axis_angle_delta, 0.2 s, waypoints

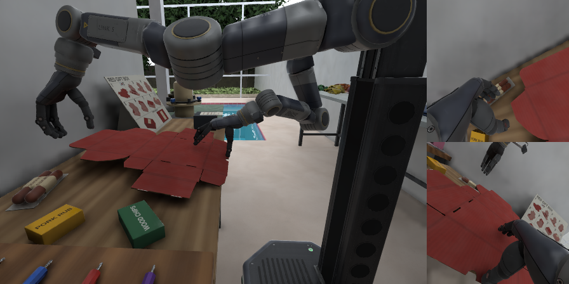R 372 -45 811, 37 -1 -93, 93 -4 37, 96, tips 15 -12 123, 21 106 124, 4 106 125, -13 107 122, -28 104 102. L 707 141 929, -22 -4 -97, -96 -17 23, 57, tips 15 -11 125, 21 -82 126, 4 -83 125, -12 -83 122, -27 -85 109. Base. Camera 318 649 1064, 7 -95 -32, -100 -7 -1

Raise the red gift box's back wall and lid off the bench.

right position: 0.1 0.0 -0.3; rotation: -0.21 -0.95 -0.21 0.7; thumb: 0.1 0.3 0.1; index: 0.0 0.0 0.0; middle: 0.0 0.0 0.0; ring: 0.0 0.0 0.0
left position: 0.0 0.0 0.0; gripper: 5.8; thumb: 0.0 0.1 0.0; index: 0.0 -0.1 0.0; middle: 0.0 0.1 0.0; ring: 0.0 0.0 0.0; little: 0.0 -0.1 0.0
base: 0.0 0.0 0.0
